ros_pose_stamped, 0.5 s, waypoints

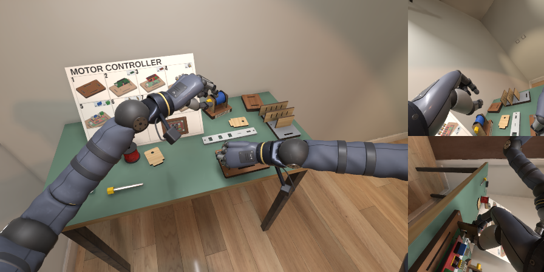R 506 -188 55, 77 7 -63, -7 100 2, 7, tips 15 34 124, 24 56 126, 6 56 126, -10 43 56, -22 42 51. L 563 -146 242, 35 -68 -65, -29 57 -76, 5, tips 15 -32 124, 15 -62 126, 6 -44 74, -10 -40 66, -21 -39 60. Base. Head -14 46. Camera 129 -19 559, 68 -16 -71, -23 -97 0
right_pose: {position: {x: 0.5061, y: -0.1875, z: 0.0555}, orientation: {x: -0.029, y: 0.902, z: 0.024, w: 0.430}}
right_gripper: {position: 0.0068}
right_thumb: {thumb_x: 0.0151, thumb_y: 0.0343, thumb_z: 0.1245}
right_index: {index_x: 0.0240, index_y: 0.0562, index_z: 0.1258}
right_middle: {middle_x: 0.0062, middle_y: 0.0559, middle_z: 0.1256}
right_ring: {ring_x: -0.0101, ring_y: 0.0434, ring_z: 0.0557}
right_little: {little_x: -0.0219, little_y: 0.0419, little_z: 0.0510}
left_pose: {position: {x: 0.5632, y: -0.1462, z: 0.2417}, orientation: {x: -0.212, y: 0.882, z: -0.409, w: 0.098}}
left_gripper: {position: 0.0051}
left_thumb: {thumb_x: 0.0147, thumb_y: -0.0325, thumb_z: 0.1245}
left_index: {index_x: 0.0154, index_y: -0.0615, index_z: 0.1257}
left_middle: {middle_x: 0.0064, middle_y: -0.0437, middle_z: 0.0740}
left_ring: {ring_x: -0.0098, ring_y: -0.0403, ring_z: 0.0663}
left_little: {little_x: -0.0212, little_y: -0.0394, little_z: 0.0600}
base: {forward: 0.0000, left: 0.0000, turn_left: 0.000}
head: {pan: -0.236, tilt: 0.796}

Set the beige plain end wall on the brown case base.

right_pose: {position: {x: 0.5067, y: -0.1883, z: 0.0720}, orientation: {x: -0.028, y: 0.902, z: 0.024, w: 0.430}}
right_gripper: {position: 0.0148}
right_thumb: {thumb_x: 0.0151, thumb_y: 0.0309, thumb_z: 0.1245}
right_index: {index_x: 0.0240, index_y: 0.0629, index_z: 0.1258}
right_middle: {middle_x: 0.0062, middle_y: 0.0627, middle_z: 0.1256}
right_ring: {ring_x: -0.0100, ring_y: 0.0409, ring_z: 0.0629}
right_little: {little_x: -0.0212, little_y: 0.0395, little_z: 0.0571}
left_pose: {position: {x: 0.5631, y: -0.1461, z: 0.2418}, orientation: {x: -0.212, y: 0.882, z: -0.409, w: 0.098}}
left_gripper: {position: 0.0055}
left_thumb: {thumb_x: 0.0146, thumb_y: -0.0324, thumb_z: 0.1245}
left_index: {index_x: 0.0153, index_y: -0.0613, index_z: 0.1256}
left_middle: {middle_x: 0.0063, middle_y: -0.0429, middle_z: 0.0739}
left_ring: {ring_x: -0.0098, ring_y: -0.0404, ring_z: 0.0665}
left_little: {little_x: -0.0210, little_y: -0.0395, little_z: 0.0601}
